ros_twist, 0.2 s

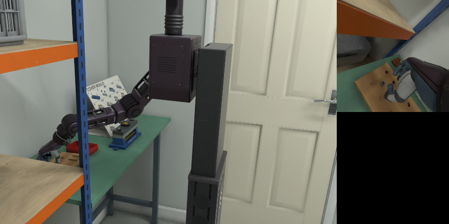R 507 131 63, 0 0 -100, 91 41 0, 14, tips 14 21 90, 14 58 91, 6 36 62, -8 33 55, -18 33 50. Base. Camera -247 1107 663, 25 -92 -30, -96 -28 4

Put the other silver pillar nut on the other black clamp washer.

twist: {linear: {x: -0.003, y: 0.007, z: -0.090}, angular: {x: 0.00, y: 0.00, z: 0.00}}
gripper: {position: 0.014}
thumb: {thumb_x: 0.000, thumb_y: 0.000, thumb_z: 0.000}
index: {index_x: 0.000, index_y: 0.000, index_z: 0.000}
middle: {middle_x: 0.000, middle_y: 0.000, middle_z: 0.000}
ring: {ring_x: 0.000, ring_y: 0.000, ring_z: 0.000}
little: {little_x: 0.000, little_y: 0.000, little_z: 0.000}
cmd_vel: {linear: {x: 0.000, y: 0.000}, angular: {z: 0.00}}
